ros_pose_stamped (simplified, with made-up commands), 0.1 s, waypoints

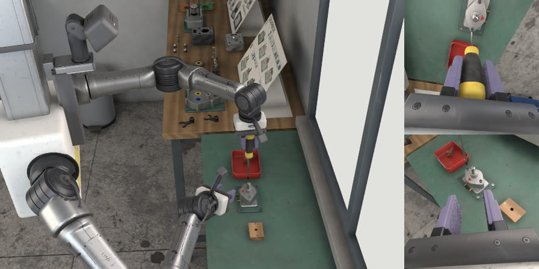R 508 -136 158, 64 64 -43, 71 -71 1, 36. L 623 2 225, 0 0 -100, -100 10 0, 29. Base. Camera 249 -1225 1280, 14 77 -62, 98 -21 -4
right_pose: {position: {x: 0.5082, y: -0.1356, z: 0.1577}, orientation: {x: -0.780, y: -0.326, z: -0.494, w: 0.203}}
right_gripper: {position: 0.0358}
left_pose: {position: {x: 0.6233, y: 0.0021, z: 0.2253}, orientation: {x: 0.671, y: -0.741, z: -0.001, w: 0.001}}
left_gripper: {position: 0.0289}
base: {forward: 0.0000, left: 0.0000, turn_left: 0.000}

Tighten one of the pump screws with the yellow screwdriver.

right_pose: {position: {x: 0.5088, y: -0.1347, z: 0.1584}, orientation: {x: -0.780, y: -0.325, z: -0.494, w: 0.203}}
left_pose: {position: {x: 0.6238, y: 0.0020, z: 0.2262}, orientation: {x: 0.671, y: -0.742, z: 0.000, w: 0.001}}
left_gripper: {position: 0.0001}
base: {forward: 0.0001, left: 0.0002, turn_left: 0.000}
